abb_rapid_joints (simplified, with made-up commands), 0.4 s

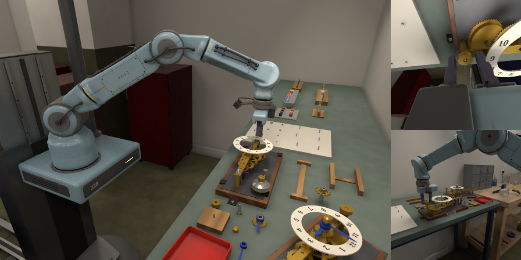R joints -28 53 -1 61 -22 78 1, 645 307 92, 1 -1 -100, 7 -100 1, 34. Torso joints 532. Base. Camera 781 -530 461, -39 83 -41, 91 42 0
MoveAbsJ [-28.3,52.9,-1.0,60.7,-21.8,78.0,1.3], v10, fine, tool0;
g_MoveTo 33.6;
Set_torso [532.5];
Set_base [0.0,0.0,0.0];

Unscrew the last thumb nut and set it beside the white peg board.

MoveAbsJ [-32.8,55.3,-13.6,56.7,-12.2,81.6,46.9], v150, fine, tool0;
